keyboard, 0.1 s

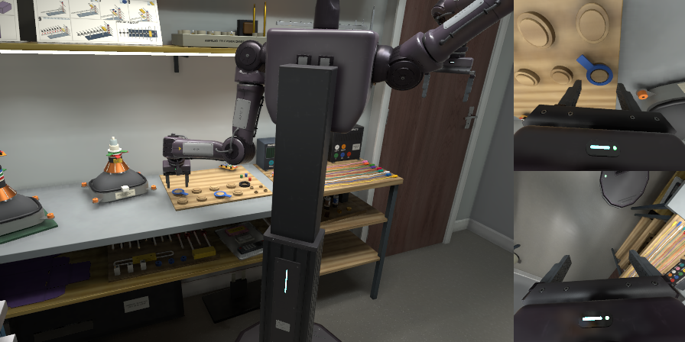R 617 156 1145, 0 100 0, -84 0 55, 110. L -325 603 1385, -8 94 33, -97 0 -23, 66. Base. Camera 661, 1 36 93, 100 -3 0

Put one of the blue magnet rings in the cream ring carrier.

L> f5 w1
